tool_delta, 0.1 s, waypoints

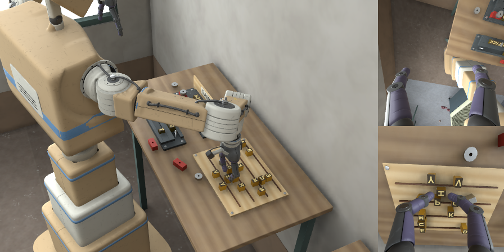R 131 1196 1061, -1 100 0, -41 0 91, 28, tips 0 -22 146, 0 22 146. L -312 963 1631, 0 100 0, 63 0 -78, 126, tips 0 75 146, 0 -74 147. Base. Camera 1239, 0 68 73, 100 0 0

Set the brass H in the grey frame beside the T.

R499500505500499499499i500499500 L500500500500500500500 B500500500
